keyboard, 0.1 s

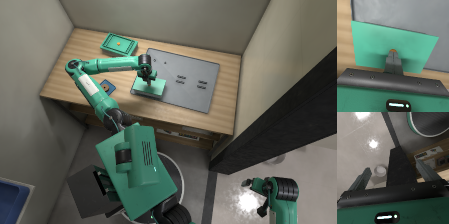R 363 922 25, 0 100 0, -90 0 44, 110. L -140 1126 684, 0 100 0, 96 0 -27, 0. Base. Camera 2014, -1 92 39, 100 1 0

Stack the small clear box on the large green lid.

L> z31
